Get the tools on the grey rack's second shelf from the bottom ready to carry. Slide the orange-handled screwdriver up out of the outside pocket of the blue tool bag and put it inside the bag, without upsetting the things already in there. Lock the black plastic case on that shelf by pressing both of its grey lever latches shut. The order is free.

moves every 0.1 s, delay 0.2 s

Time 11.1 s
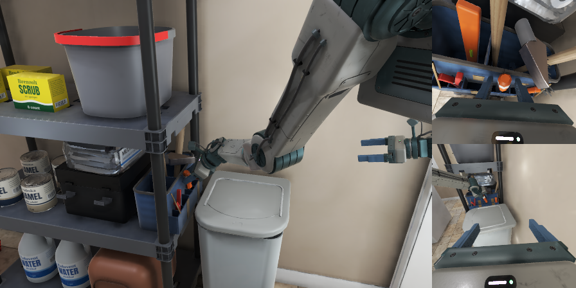C525 R622621493415527544545496589110e724571405 L473659514438569537523471593048e535582416

hold
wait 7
L499497498
hold
hold
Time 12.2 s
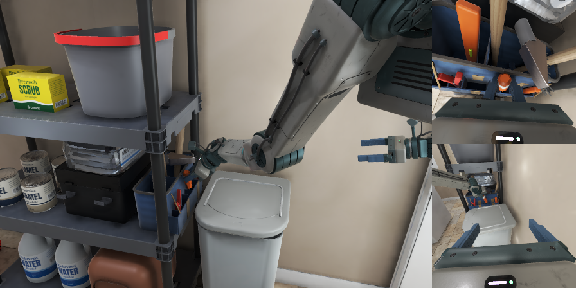C525 R622621493415527544545496589110e724571405 L473659514438569538523471593027e536582416

hold
R500499498 L502492495501500503500
L505486493501502506500
L506477491501507508500
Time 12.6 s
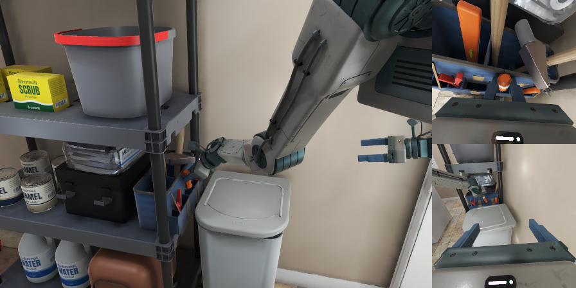C525 R622621492414527544545496589110e724571405 L473659514438569538523470592027e536583416

L505470490501513510500
L504465489501518511500
L504463489501520512500
L503463489500520512500
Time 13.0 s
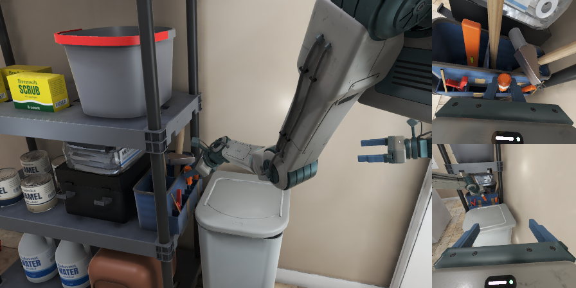C525 R622621493414527544545496589110e724571405 L475653512436564543531471590027e541588409

L504464490499519511500
L504467492498517510500
L503472493498514508500
L502481496499509505500
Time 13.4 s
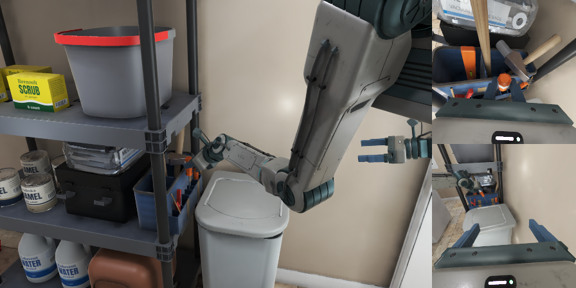C525 R622621492415527544545496589110e724571405 L476640508440556558556478580027e547594397

hold
L500495499500502501500
hold
hold
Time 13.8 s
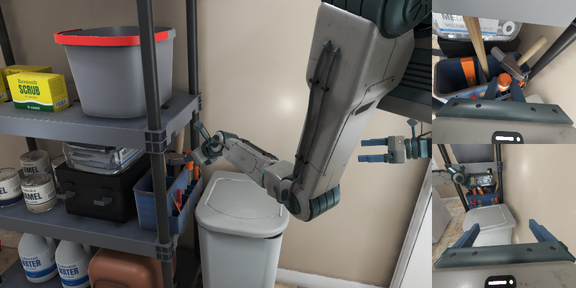C525 R622621492414527544545496589110e724571405 L477635507443553563565482574027e549596393

L500499498
L501495495499501501500
L502488490498503502500
L502477483496505503500
L503467476495506504500
